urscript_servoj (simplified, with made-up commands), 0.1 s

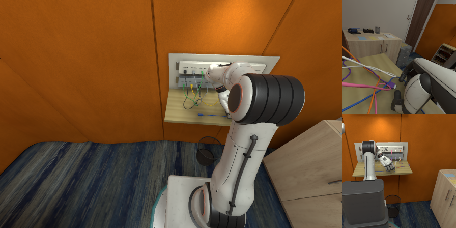R joints 4 18 98 -73 111 124, 524 -204 889, 13 -33 -93, -85 -52 7, 16, tips 24 40 155, 25 93 157, 9 62 105, -14 57 94, -30 56 85. Torso joints 353. Base. Camera 20 161 1418, 67 4 -74, 7 -100 0
servoj([0.0614, 0.3229, 1.7143, -1.2722, 1.9316, 2.1697])
rq_move(225)
set_thumb([0.024, 0.040, 0.155])
set_index([0.025, 0.093, 0.157])
set_middle([0.009, 0.062, 0.105])
set_ring([-0.014, 0.057, 0.094])
set_little([-0.030, 0.056, 0.085])
set_torso([0.353])
set_base([0.000, 0.000, 0.0000])

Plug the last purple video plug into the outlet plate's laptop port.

servoj([0.0662, 0.3326, 1.7104, -1.2694, 1.9210, 2.1750])
rq_move(226)
set_index([0.024, 0.093, 0.157])
set_base([0.000, 0.000, 0.0001])
